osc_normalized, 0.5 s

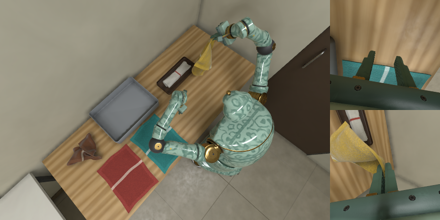R 583 -225 418, 64 -2 -77, 77 5 64, 3. L 489 160 121, -1 2 -100, -100 -1 1, 39. Base. Camera 273 464 1180, 25 -22 -94, -71 -70 -2

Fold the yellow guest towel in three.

[-0.006, 0.045, 0.026, 0.026, -0.009, -0.019, 1.00, 0.000, 0.000, 0.000, 0.000, 0.000, 0.000, 0.29, 0.000, 0.000, 0.000]
